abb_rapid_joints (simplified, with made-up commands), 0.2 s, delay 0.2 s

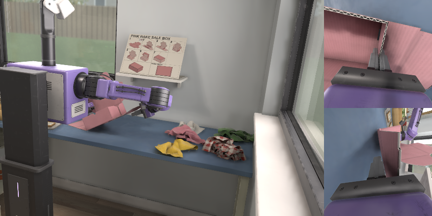R joints 76 85 85 105 -10 -68 15, 453 -269 155, 11 88 -47, 6 47 88, 0. L joints 65 38 98 91 -67 -73 59, 502 51 36, -6 -50 -87, 11 86 -50, 7. Torso joints 757. Base. Camera -1034 -937 629, 92 31 -25, 33 -94 7
T_ROB_R: MoveAbsJ [76.3,85.3,85.2,104.5,-9.8,-68.0,14.7], v10, fine, tool0;
T_ROB_R: g_MoveTo 0.0;
T_ROB_L: MoveAbsJ [64.8,38.1,97.6,91.2,-66.5,-72.7,58.6], v10, fine, tool0;
T_ROB_L: g_MoveTo 6.8;
Set_torso [756.5];
Set_base [0.0,0.0,0.0];

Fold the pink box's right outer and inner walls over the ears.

T_ROB_R: MoveAbsJ [79.1,83.6,86.1,108.6,-13.6,-64.0,20.4], v150, fine, tool0;
T_ROB_R: g_MoveTo 0.2;
T_ROB_L: MoveAbsJ [65.7,37.0,96.4,90.8,-67.5,-73.7,60.7], v30, fine, tool0;
T_ROB_L: g_MoveTo 7.0;
